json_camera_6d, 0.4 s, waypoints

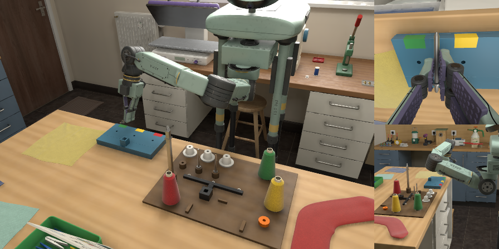R -236 -31 1186, -15 92 36, 87 29 -39, 6. Base. Camera 1576, -3 -85 -53
{"arm": {"position": [-0.236, -0.031, 1.186], "rotation": [0.465, -0.251, 0.849, 0.872, 0.295, -0.391], "gripper": 0.006}, "base": [0.000, 0.000, 0.000]}

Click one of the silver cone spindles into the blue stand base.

{"arm": {"position": [-0.243, -0.034, 1.182], "rotation": [-0.075, -0.210, 0.975, 0.949, 0.284, 0.134], "gripper": 0.000}, "base": [0.000, 0.001, 0.000]}
